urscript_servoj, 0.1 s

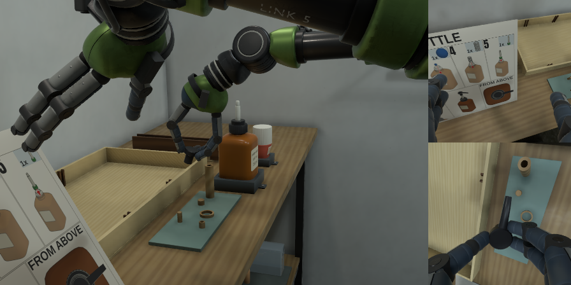R joints 6 2 85 23 -33 147, 598 -252 930, 29 -2 -96, -94 -21 -28, 20, tips 0 -20 144, 12 17 146, -12 19 147. L joints 6 4 103 52 -91 54, 593 144 1076, 62 -23 -75, -38 -93 -3, 126, tips 0 75 145, 12 -74 147, -12 -74 147. Torso joints 816. Base. Camera 313 616 1188, 25 -93 -26, -97 -26 -3
servoj([0.1095, 0.0283, 1.4770, 0.3993, -0.5695, 2.5685]) # right
rq_move(214) # right
set_thumb([0.000, -0.020, 0.144]) # right
set_index([0.012, 0.017, 0.146]) # right
set_middle([-0.012, 0.019, 0.147]) # right
servoj([0.1015, 0.0614, 1.7915, 0.9151, -1.5847, 0.9431]) # left
rq_move(0) # left
set_thumb([0.000, 0.075, 0.145]) # left
set_index([0.012, -0.074, 0.147]) # left
set_middle([-0.012, -0.074, 0.147]) # left
set_torso([0.816])
set_base([0.000, 0.000, 0.0000])

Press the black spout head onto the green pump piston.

servoj([0.2340, -0.0448, 1.6548, 0.5035, -0.6477, 2.4105]) # right
rq_move(244) # right
set_thumb([0.000, -0.005, 0.139]) # right
set_index([0.012, 0.005, 0.143]) # right
set_middle([-0.012, 0.006, 0.142]) # right
servoj([0.1009, 0.0629, 1.7891, 0.9142, -1.5837, 0.9433]) # left
set_base([0.000, 0.000, -0.0002])
